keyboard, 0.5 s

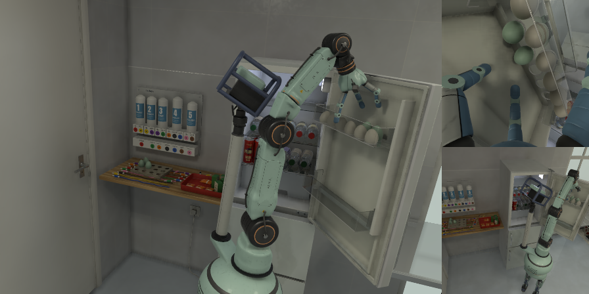R 526 190 1165, 57 82 11, -62 33 71, 104, tips 0 -54 146, 97 56 127, -12 6 146. Base. Camera 925, 2 31 95, 100 -7 0

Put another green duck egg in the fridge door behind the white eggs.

> a33 r23 s12 i2 l5
